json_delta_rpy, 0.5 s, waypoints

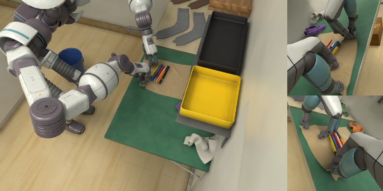R 633 -1 825, 4 4 -100, 74 67 5, 0, tips 18 51 154, 30 61 154, 4 59 153. L 631 148 822, 2 -3 -100, -70 71 -4, 42, tips 21 -19 154, 30 -81 155, 6 -81 154. Base. Camera 931 -805 1918, -19 53 -83, 95 32 -1

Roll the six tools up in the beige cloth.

{"right": {"position": {"x": -0.4, "y": 0.0, "z": -1.3}, "rotation": {"roll": 0.1, "pitch": 0.1, "yaw": -0.1}, "thumb": {"thumb_x": 7.3, "thumb_y": 37.5, "thumb_z": -18.2}, "index": {"index_x": -2.5, "index_y": -24.2, "index_z": -12.1}, "middle": {"middle_x": 2.9, "middle_y": -9.8, "middle_z": -6.1}}, "left": {"position": {"x": 2.5, "y": -1.2, "z": -2.0}, "rotation": {"roll": -0.1, "pitch": -0.3, "yaw": -0.4}, "grip": 0.25, "thumb": {"thumb_x": 0.0, "thumb_y": -3.4, "thumb_z": 0.1}, "index": {"index_x": 0.0, "index_y": 10.5, "index_z": 0.1}, "middle": {"middle_x": 0.0, "middle_y": 9.5, "middle_z": 0.1}}, "base": {"forward": 0.2, "left": 0.1, "turn_left": 0.0}}
